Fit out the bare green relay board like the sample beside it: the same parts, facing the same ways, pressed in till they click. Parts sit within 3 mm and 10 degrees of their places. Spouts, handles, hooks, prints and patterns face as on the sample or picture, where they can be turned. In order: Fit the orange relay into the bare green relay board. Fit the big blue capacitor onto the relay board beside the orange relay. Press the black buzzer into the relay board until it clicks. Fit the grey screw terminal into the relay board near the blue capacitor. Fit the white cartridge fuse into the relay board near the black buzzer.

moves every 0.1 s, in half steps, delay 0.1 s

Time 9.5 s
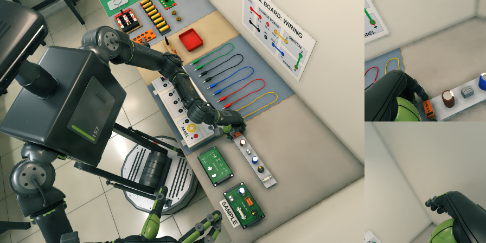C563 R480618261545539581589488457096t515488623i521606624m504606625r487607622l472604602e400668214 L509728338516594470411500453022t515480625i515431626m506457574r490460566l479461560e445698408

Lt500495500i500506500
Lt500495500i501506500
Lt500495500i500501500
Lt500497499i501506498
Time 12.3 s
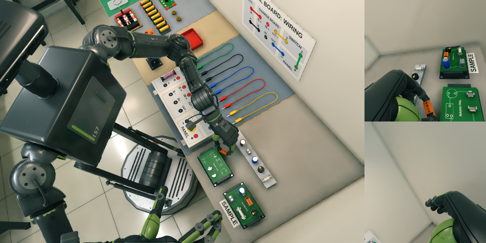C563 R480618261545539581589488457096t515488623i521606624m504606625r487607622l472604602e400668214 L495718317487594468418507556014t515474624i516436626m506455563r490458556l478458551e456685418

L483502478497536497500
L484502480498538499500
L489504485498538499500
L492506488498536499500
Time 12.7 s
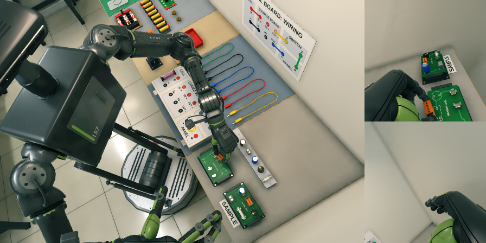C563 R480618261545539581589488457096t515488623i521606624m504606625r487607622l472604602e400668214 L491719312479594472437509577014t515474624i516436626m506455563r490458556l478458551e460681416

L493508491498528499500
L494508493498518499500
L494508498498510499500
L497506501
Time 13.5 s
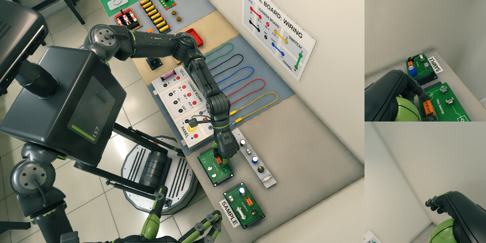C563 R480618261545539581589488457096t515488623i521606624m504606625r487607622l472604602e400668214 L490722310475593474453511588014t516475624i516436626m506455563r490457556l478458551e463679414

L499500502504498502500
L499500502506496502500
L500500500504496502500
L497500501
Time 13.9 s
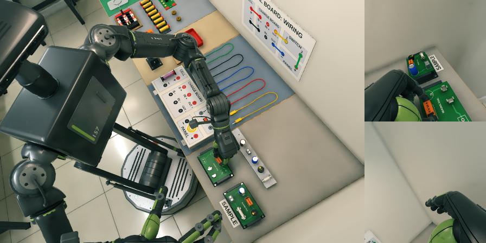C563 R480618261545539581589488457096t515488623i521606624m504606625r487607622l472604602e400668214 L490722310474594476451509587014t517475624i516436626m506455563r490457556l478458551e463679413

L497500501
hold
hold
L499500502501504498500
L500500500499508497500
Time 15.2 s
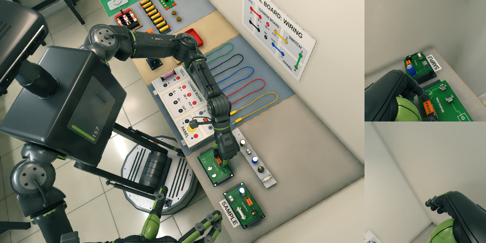C563 R480618261545539581589488457096t515488623i521606624m504606625r487607622l472604602e400668214 L490723310475594478456509589014t517475625i516437626m506455563r490457556l478458551e464679412

L497504501
L499506502
L499506502
hold
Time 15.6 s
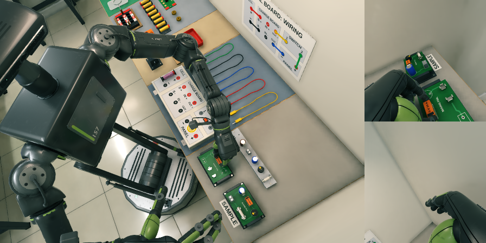C563 R479618261545539581589487457096t515488623i521606624m504606625r487607622l472604602e400668214 L490723310476595478456509589014t517475624i516436626m506455563r490457556l478458551e464679412

hold
L497506503t502471490i505529488m500500501r500500501
L496508505t504457479i508541476
L498512506t505455477i510544474
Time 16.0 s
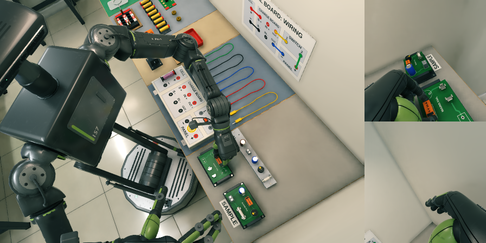C563 R480618261545539581589488457096t515488623i521606624m504606625r487607622l472604602e400668214 L490723310476595478456509589013t517474624i515437625m506455563r490457556l478458551e464679412

L498518506t504455477i510545473
L496520505t504457478i511546472m500500499r499500499
L497524503t503459479i511548471
Lt503461481i511550470
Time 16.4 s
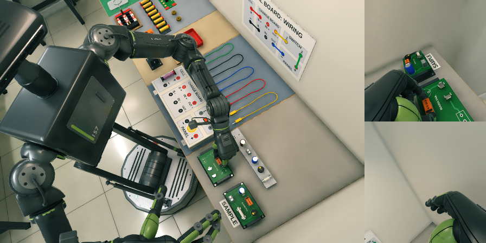C563 R479618261545539581589487457096t515488623i521606624m504606625r487607622l472604602e400668214 L489725310476594478456510589011t518469623i515433626m506455563r490457556l478458551e463680412

L498520504t504460479i511549472
hold
hold
L498522504499500497500
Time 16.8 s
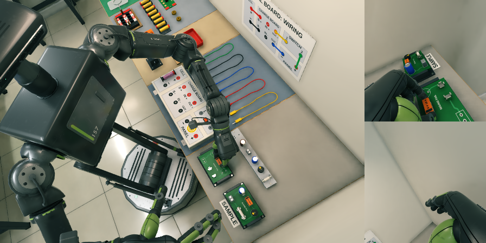C563 R479618261545539581589487457096t515488623i521606624m504606625r487607622l472604602e400668215 L489725310476594478456510589010t518469623i515432626m506455562r489457556l478458551e463680412

L500522504495500496500
L500522504
L500520504498498499500
hold
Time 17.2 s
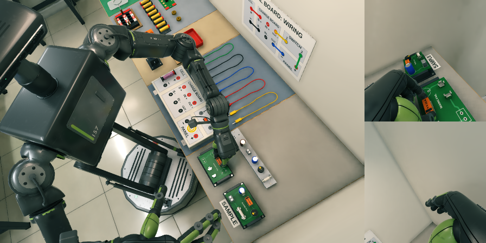C563 R479618261545539581589487457096t515488623i521606624m504606625r487607622l472604602e400668215 L490725311478594475457513589010t518468622i515432626m506455562r489457556l478458551e462680414

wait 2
L499522502
hold
L499524502
hold
L499516502504500502500
L500510500506500502500
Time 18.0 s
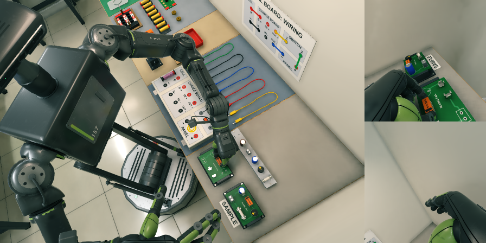C563 R479618261545539581589487457096t515488623i521606624m504606625r487607622l472604602e400668214 L490726311478594474456514589010t518468622i515432626m506455562r489457556l478458551e462681414

L498502499506498502500
L498496499506498502500e508492497
L498494499
L498494499502500501500
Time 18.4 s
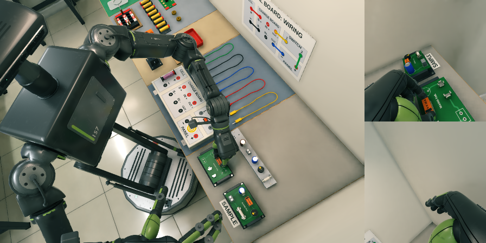C563 R480618261545539581589488457096t515488623i521606624m504606625r487607622l472604602e400668214 L489725311476594478456510589010t517468622i514431626m506455562r489457556l478458551e463680413

hold
hold
L497494501
hold
Lt503469486i508541482
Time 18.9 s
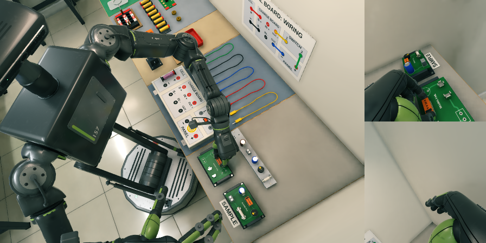C563 R480618261545539581589488457096t515488623i521606624m504606625r487607622l472604602e400668214 L489725311476595478456509589010t517468622i514431626m506455562r489457556l478458551e464679413

L499496502t501489497i502515497
Lt500501500i500499500
L498496504t500502500i500496500
L498492504t500504499i500495499
L502482505t500516501i501487499m500501505r500500503l500501501
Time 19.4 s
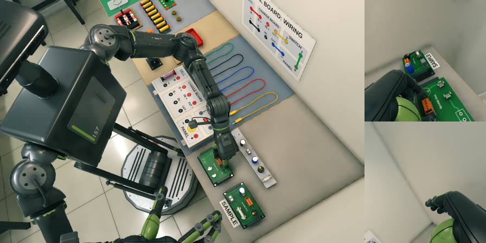C563 R479618261545538581589488457096t515488623i521606624m504606625r487607622l472604602e400668214 L489725311476595478456509589015t516471623i514428626m506455562r489457556l478458551e464679413

L504478506t499515501i501489499m500501506r500501504l501502505
L504480506500494500500i501495500m500500506r500502507l500501504
L503486503500486500500t499504501i500501500m500500506r500501504l500501503
L501492503500476500500m500500506r500499503l500500502
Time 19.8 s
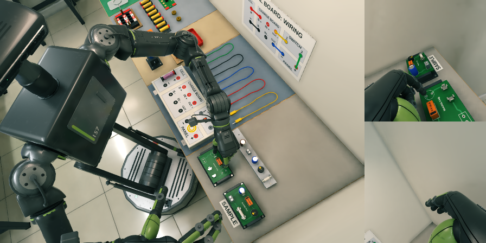C563 R480618261545539581589488457096t515488623i521606624m504606625r487607622l472604602e400668214 L490721312476595478453509588034t516486624i515418625m506456569r490459562l478460555e464678414

L500492504500466500500r500500502
L502490505501462503500l501500502
L506490502501462503500r500500502
L508492501500464500500r500500502l500500502
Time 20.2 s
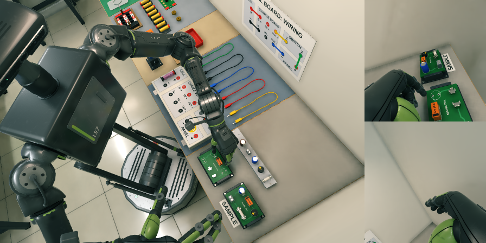C563 R480618261545539581589488457096t515488623i521606624m504606625r487607622l472604602e400668214 L491719312481594473433508574034t515487625i515420625m506456574r490459564l478460557e461680416

L507492503500462500500l500500502
L509490504499462502500r500501501
L510490502499462502500
L514490502502462501500
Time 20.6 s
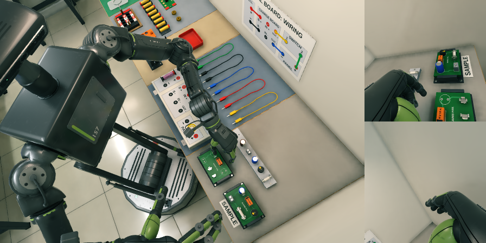C563 R480618261545539581589488457096t515488623i521606624m504606625r487607622l472604602e400668214 L494717312489594469415507552034t515487625i515420625m506456574r490459566l478460559e458685413

L514490502502464501500e498516473
L514492502500464500500e498514473
L516492502500464500500
L519490501499462502500
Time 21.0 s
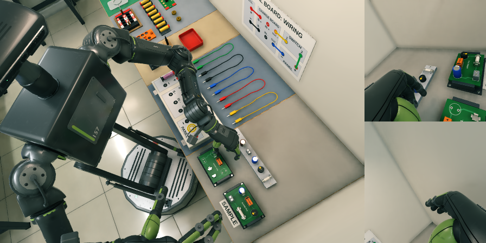C563 R480618261545539581589488457096t515488623i521606624m504606625r487607622l472604602e400668214 L498716312497594467404506526034t515487625i515420625m506456574r490460566l478460559e456689408

L519492501499462502500
L519492501500464500500
L522492500500464500500
L522494500499462502500
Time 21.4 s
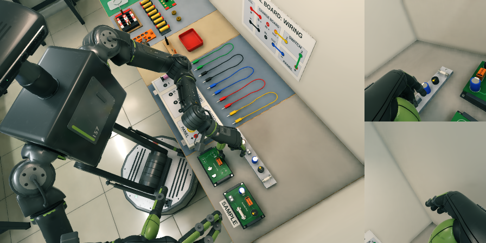C563 R480618261545538581589488457096t515488623i521606624m504606625r487607622l472604602e400668214 L503715312505594467400505497034t515487625i515420625m506456574r490460566l478460559e455693400

L522494500499462502500
L521494502500464500500e506498455
L521494502500464500500e508496456
L519496501500462500500
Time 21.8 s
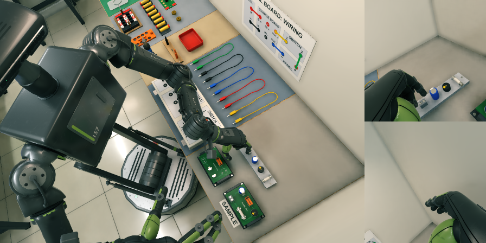C563 R480618261545538581589488457096t515488623i521606624m504606625r487607622l472604602e400668214 L509714312513594469405504469034t515487625i515420625m506456574r490460566l478460559e456694390

L519496501499462502500
L517496501500464500500
L515498500500464500500
L515500500498464499500
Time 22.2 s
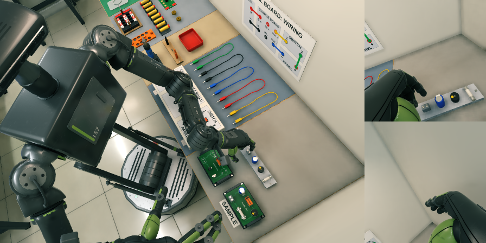C563 R480618261545538581589488457096t515488623i521606624m504606625r487607622l472604602e400668214 L513714312521594474417503444034t515487625i515420625m506456574r490460566l478460559e456694379

L515500500498462499500
L513500501498462499500
L511500500497464501500e504482454
L509502499499464502500e511478459
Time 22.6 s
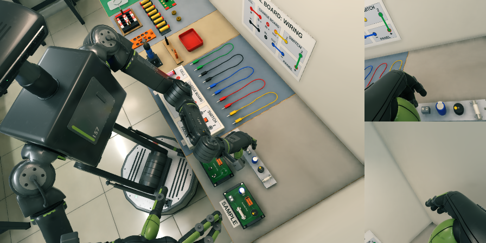C563 R480618261545539581589488457096t515488623i521606624m504606625r487607622l472604602e400668214 L517714312527594480437501423034t515487625i515420625m506456574r490460566l478460559e455692369

L508502501500462500500e518470462
L506502500498462499500e520466467
L506502500498466499500
L504504502498474499500
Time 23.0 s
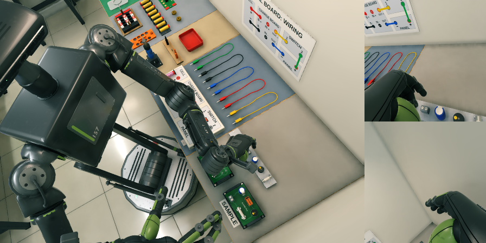C563 R480618261545538581589488457096t515488623i521606624m504606625r487607622l472604602e400668214 L519715312532594487461500408034t515487625i515420625m506456574r490460566l478460559e459686361

L502504501498482499500
hold
L499498502500498500500
L498498504
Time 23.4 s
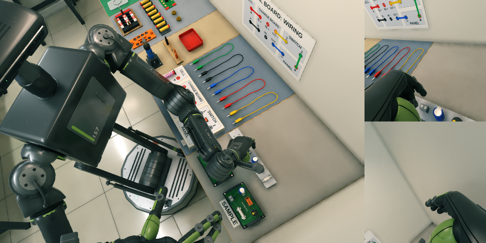C563 R480618261545538581589488457096t515488623i521606624m504606625r487607622l472604602e400668214 L520716312533594490472500404034t515487625i515420625m506456574r490460566l478460559e459684356

hold
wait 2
L502512501t500495500i500505500e506494500
L507526499e510490502
L511532500t500495500i500505500e511490500
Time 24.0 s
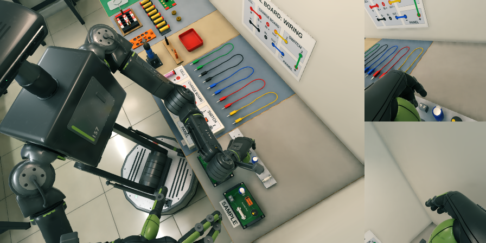C563 R479618261545538581589488457096t515488623i521606624m504606625r487607622l472604602e400668214 L520719311533594491472500404031t515484625i515422625m506456574r490460566l478460559e459684356

L509532499500502500500t500495500i500505500e509490499
L506526500i500505500e507490499
L506520502t500496500i500505500e505492498
L504514502t500495500i500505500e505494498
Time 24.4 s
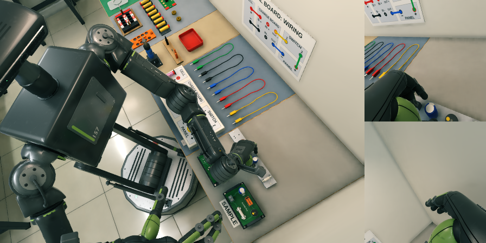C563 R480618261545538581589488457096t515488623i521606624m504606625r487607622l472604602e400668214 L522725311533594491471500404022t515479625i515428625m506456574r490460566l478460559e461682357

L502508501t500495500i500505500e505494498
Lt500495500i500505500e503494497
Lt500495500i500505500
Lt499494500i500505500
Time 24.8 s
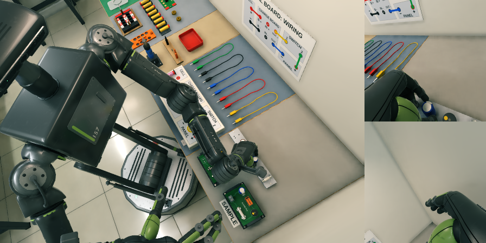C563 R480618261545538581589488457096t515488623i521606624m504606625r487607622l472604602e400668214 L523727311533594490471500404014t516474625i515434625m506456574r490460566l478460559e462681357

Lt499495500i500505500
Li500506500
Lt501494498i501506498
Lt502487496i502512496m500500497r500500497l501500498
